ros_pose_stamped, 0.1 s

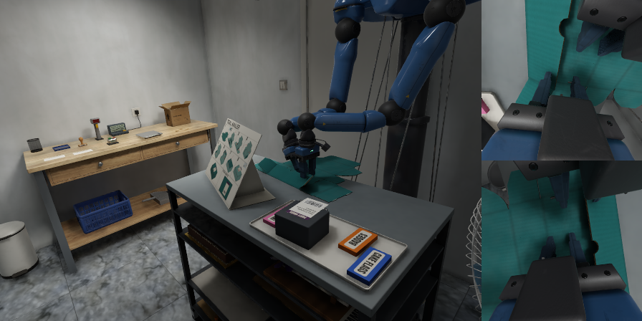R 438 -87 20, -5 52 -85, 99 10 0, 29. L 471 -10 43, -1 0 -100, -99 -11 1, 40. Base. Camera 1144 865 500, -37 -87 -33, -90 42 -9
right_pose: {position: {x: 0.4385, y: -0.0870, z: 0.0201}, orientation: {x: -0.643, y: -0.716, z: -0.184, w: 0.201}}
right_gripper: {position: 0.0293}
left_pose: {position: {x: 0.4708, y: -0.0101, z: 0.0431}, orientation: {x: 0.745, y: -0.667, z: -0.002, w: 0.002}}
left_gripper: {position: 0.0403}
base: {forward: 0.0000, left: 0.0000, turn_left: 0.000}

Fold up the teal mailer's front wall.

right_pose: {position: {x: 0.4390, y: -0.0878, z: 0.0070}, orientation: {x: -0.645, y: -0.716, z: -0.179, w: 0.200}}
right_gripper: {position: 0.0297}
left_pose: {position: {x: 0.4680, y: -0.0099, z: 0.0268}, orientation: {x: 0.744, y: -0.668, z: -0.017, w: 0.017}}
left_gripper: {position: 0.0401}
base: {forward: -0.0001, left: -0.0001, turn_left: 0.000}
